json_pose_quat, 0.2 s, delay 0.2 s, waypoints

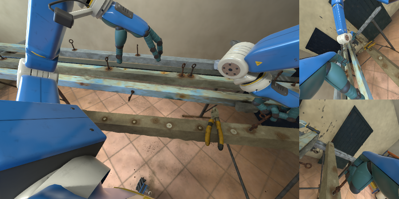R 483 -194 1212, 4 -34 -94, -17 -93 33, 0, tips 21 44 80, 16 52 126, 6 44 74. L 398 225 1343, 20 2 -98, -50 86 -9, 96, tips 15 13 123, 21 -106 124, 4 -107 125. Camera 122 38 1509, 61 33 -72, 48 -88 0
{"right": {"position": [0.483, -0.194, 1.212], "rotation": [0.168, 0.982, -0.079, 0.033], "gripper": 0.000, "thumb": [0.021, 0.044, 0.080], "index": [0.016, 0.052, 0.126], "middle": [0.006, 0.044, 0.074]}, "left": {"position": [0.398, 0.225, 1.343], "rotation": [0.097, -0.260, 0.961, -0.019], "gripper": 0.096, "thumb": [0.015, 0.013, 0.123], "index": [0.021, -0.106, 0.124], "middle": [0.004, -0.107, 0.125]}}

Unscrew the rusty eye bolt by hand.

{"right": {"position": [0.472, -0.168, 1.212], "rotation": [0.171, 0.982, -0.078, 0.032], "index": [0.015, 0.055, 0.126], "middle": [0.006, 0.043, 0.074]}, "left": {"position": [0.401, 0.229, 1.341], "rotation": [0.096, -0.259, 0.961, -0.019], "thumb": [0.015, 0.012, 0.122], "index": [0.021, -0.105, 0.124]}}
